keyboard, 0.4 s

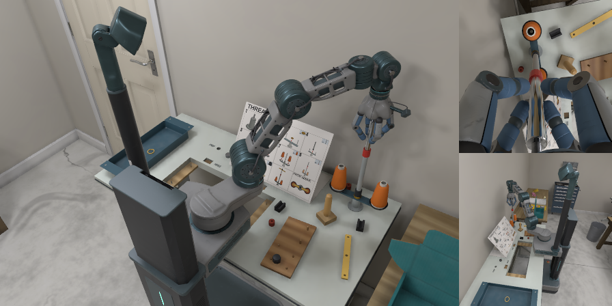R 425 846 1053, 0 100 0, -100 0 3, 28, tips 0 -23 157, 23 0 157, 0 23 157, -23 0 157. Base. Camera 1206, -4 65 76, 100 7 0

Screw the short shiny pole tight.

> e1 x6 thumb 0 3 0 index -4 0 0 middle 0 -3 0 ring 3 0 0
